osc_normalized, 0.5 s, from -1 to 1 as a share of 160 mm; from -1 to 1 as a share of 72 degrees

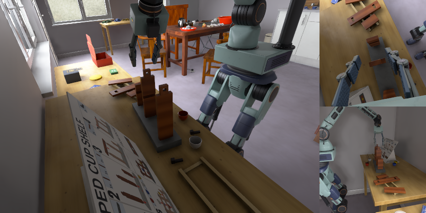R 549 -26 272, -7 -48 -88, -98 20 -4, 65. Base. Camera 824 525 459, -43 -73 -54, -84 54 -5

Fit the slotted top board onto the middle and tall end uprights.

[-0.015, -0.644, 0.151, 0.141, -0.237, -0.305, 0.03, 0.000, 0.000, 0.000]
